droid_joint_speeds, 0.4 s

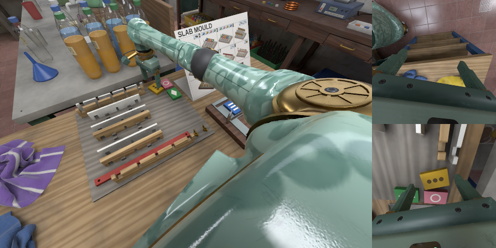R joints 78 30 -50 47 98 -121 -41, 633 -361 892, -2 -1 -100, 100 1 -2, 85. L joints 82 127 -73 117 135 -106 -10, 204 578 1012, 1 0 -100, 58 82 1, 110. Torso joints 287. Base. Head -48 54. Camera 135 -54 1313, 39 -44 -81, -74 -67 0

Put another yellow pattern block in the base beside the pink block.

[-0.11, -0.06, 0.00, -0.15, -0.21, 0.29, -0.24, 0.23, 0.00, 0.00, 0.00, 0.00, 0.00, 0.00, 0.00, 0.00, 0.000, 0.000, 0.000, 0.000, 0.00, 0.00]
